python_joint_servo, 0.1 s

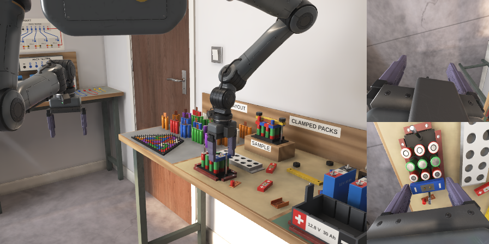R joints 45 70 -108 116 -35 -37 -84, 199 -334 78, 0 0 -100, 40 -91 0, 79. L joints -27 7 -13 130 0 -102 15, 261 187 184, 0 0 -100, 0 -100 0, 94. Torso joints 721. Base. Camera -907 2 523, 95 -17 -27, -18 -98 -2
right.servo_j([0.780, 1.220, -1.884, 2.029, -0.610, -0.639, -1.472])
right.gripper.move(0.079)
left.servo_j([-0.473, 0.123, -0.234, 2.265, 0.001, -1.777, 0.263])
left.gripper.move(0.094)
torso.move(0.721)
base.move(0.000, 0.000, 0.000)

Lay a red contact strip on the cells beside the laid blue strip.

right.servo_j([0.788, 1.260, -1.868, 2.077, -0.641, -0.644, -1.401])
right.gripper.move(0.085)
